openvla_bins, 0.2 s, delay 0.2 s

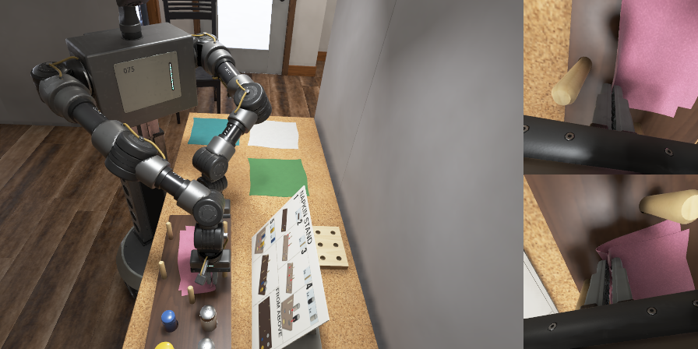R -151 318 984, -7 76 64, -100 -1 -9, 6. L -165 186 1135, -6 76 65, -100 0 -9, 2. Base. Camera 934, 6 -76 -65

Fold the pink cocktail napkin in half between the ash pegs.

128 128 128 128 128 128 37 128 128 128 128 128 128 37 128 128 128
